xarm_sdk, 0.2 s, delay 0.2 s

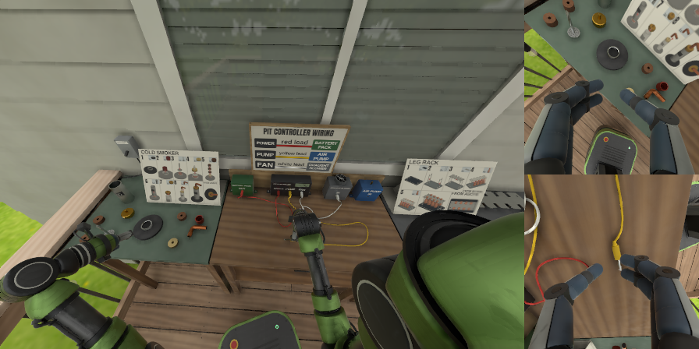R 412 -275 70, 6 1 -100, -90 43 -4, 24, tips 0 -21 145, 12 20 146, -12 20 147. L 498 369 231, 57 8 -82, 30 -95 12, 23, tips 0 20 145, 12 -20 147, -12 -20 147. Base. Head -17 46. Camera 109 -23 824, 66 -21 -72, -30 -95 0
right.set_servo_cartesian([411.8, -274.6, 70.1, -177.4, 2.1, -115.6])
right.set_gripper_position(164)
right.move_thumb(0.0, -21.1, 145.4)
right.move_index(11.5, 20.3, 146.2)
right.move_middle(-11.5, 20.2, 146.6)
left.set_servo_cartesian([497.6, 368.9, 230.9, 171.8, -34.5, 22.5])
left.set_gripper_position(156)
left.move_thumb(0.0, 20.5, 145.1)
left.move_index(11.5, -19.8, 146.6)
left.move_middle(-11.5, -19.8, 146.6)
base.move(0.0, 0.0, 0.0)
head.move(-17.3, 45.9)

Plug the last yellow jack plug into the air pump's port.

right.set_servo_cartesian([406.4, -273.1, 56.2, -180.3, 0.1, -108.9])
right.set_gripper_position(162)
right.move_thumb(0.0, -21.4, 145.3)
right.move_index(11.5, 20.5, 146.2)
right.move_middle(-11.5, 20.2, 146.7)
left.set_servo_cartesian([497.5, 368.8, 231.0, 171.7, -34.5, 22.5])
left.set_gripper_position(157)
left.move_thumb(0.0, 20.7, 145.2)
left.move_index(11.5, -20.0, 146.1)
left.move_middle(-11.5, -20.0, 146.1)
